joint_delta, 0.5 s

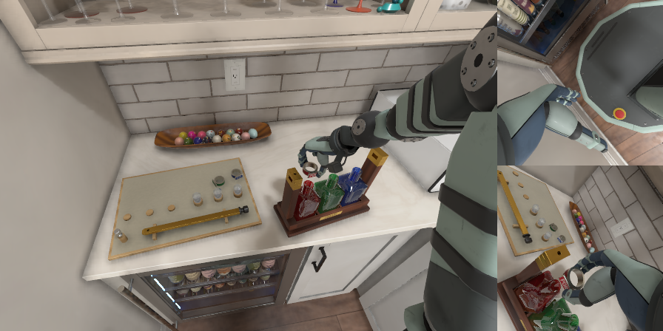R joints 155 3 -30 117 -36 -9 -32, 486 -292 1139, 0 -1 -100, 94 35 0, 37, tips 13 13 104, 20 63 105, 5 62 105, -9 36 47. L joints 16 -2 -2 34 1 18 3, 27 189 481, -61 0 -79, -79 0 61, 81, tips 13 10 103, 18 -89 104, 3 -89 105, -11 -90 102. Torso joints 827. Base. Head -15 45. Camera 131 -22 1563, 68 -19 -71, -26 -96 0

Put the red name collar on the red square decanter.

R514504490513489487474485t501515497i499492499m500492498r500499500 B500500500
